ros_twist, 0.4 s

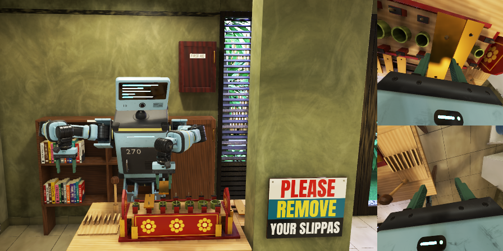R 480 -368 1013, 0 0 -100, 0 -100 0, 70. L 631 145 971, -1 0 -100, 0 -100 0, 48. Base. Camera 2189 156 1538, -98 7 -17, 7 100 1

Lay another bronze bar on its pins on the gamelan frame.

right_twist: {linear: {x: 0.000, y: 0.000, z: 0.000}, angular: {x: 0.00, y: 0.00, z: 0.00}}
right_gripper: {position: 0.070}
left_twist: {linear: {x: 0.027, y: -0.016, z: -0.073}, angular: {x: 0.00, y: 0.00, z: 0.01}}
left_gripper: {position: 0.036}
cmd_vel: {linear: {x: 0.000, y: 0.000}, angular: {z: 0.000}}
